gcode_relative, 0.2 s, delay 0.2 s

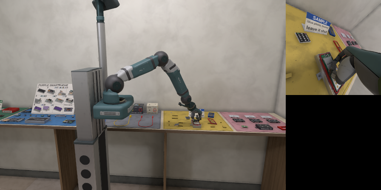R 601 343 874, 2 2 -100, 86 51 2, 0, tips 17 41 105, 20 51 106, 6 45 63. Base. Camera 359 -1070 1405, -12 97 -22, 99 12 -1

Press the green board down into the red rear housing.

G91 G1 X8.6 Y-3.4 Z14.8 A-0.3 B0.4 C0.1 S0.0
M100 (thumb) -2.0 -8.2 5.7
M100 (index) -2.0 7.0 5.7
M100 (base) -0.1 0.0 0.0
